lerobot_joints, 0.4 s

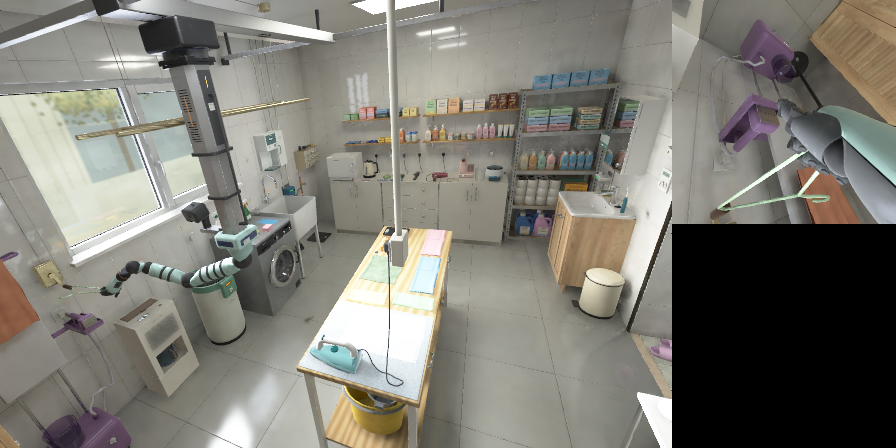R joints -21 66 58 -31 -64 -113, 768 360 1146, 98 17 -8, -17 61 -78, 0, tips 59 98 79, 23 56 72, 5 53 76, -12 52 75, -29 49 70. Torso joints 186. Base. Camera -1203 1159 2083, 41 -82 -41, -91 -39 -11
{"j1.pos": -21.0, "j2.pos": 66.4, "j3.pos": 57.7, "j4.pos": -30.7, "j5.pos": -63.6, "j6.pos": -112.8, "grip.pos": 0, "thumb_x.pos": 59.1, "thumb_y.pos": 98.4, "thumb_z.pos": 79.0, "index_x.pos": 22.7, "index_y.pos": 55.8, "index_z.pos": 71.9, "middle_x.pos": 5.0, "middle_y.pos": 52.8, "middle_z.pos": 76.1, "ring_x.pos": -12.2, "ring_y.pos": 51.8, "ring_z.pos": 74.7, "little_x.pos": -29.2, "little_y.pos": 49.0, "little_z.pos": 69.7, "t1.pos": 186.3, "forward.pos": 0.0, "left.pos": 0.0, "turn_left.pos": 0.0}

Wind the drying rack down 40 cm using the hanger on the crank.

{"j1.pos": -20.9, "j2.pos": 67.1, "j3.pos": 56.1, "j4.pos": -29.0, "j5.pos": -62.3, "j6.pos": -114.1, "grip.pos": 0, "thumb_x.pos": 59.1, "thumb_y.pos": 98.4, "thumb_z.pos": 79.0, "index_x.pos": 22.8, "index_y.pos": 56.1, "index_z.pos": 72.0, "middle_x.pos": 5.0, "middle_y.pos": 52.8, "middle_z.pos": 76.0, "ring_x.pos": -12.2, "ring_y.pos": 52.3, "ring_z.pos": 74.9, "little_x.pos": -29.2, "little_y.pos": 49.0, "little_z.pos": 69.7, "t1.pos": 186.4, "forward.pos": 0.0, "left.pos": 0.0, "turn_left.pos": 0.0}
